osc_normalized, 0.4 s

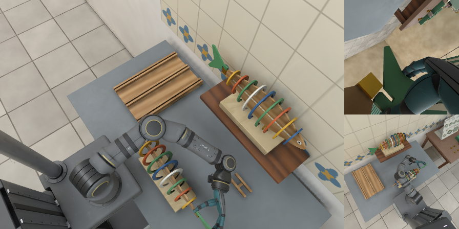R 290 -327 191, -100 0 1, 0 -100 -8, 73, tips 13 -3 104, 17 81 105, 3 85 105. Base. Camera 179 -303 1145, 25 35 -90, 80 -60 -1

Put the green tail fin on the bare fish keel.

[0.023, 0.000, -0.022, 0.000, 0.000, 0.000, -0.45, 0.000, 0.000, 0.000, 0.000, 0.000, 0.000, 0.000, 0.000, 0.000, 0.000, 0.000, 0.000]
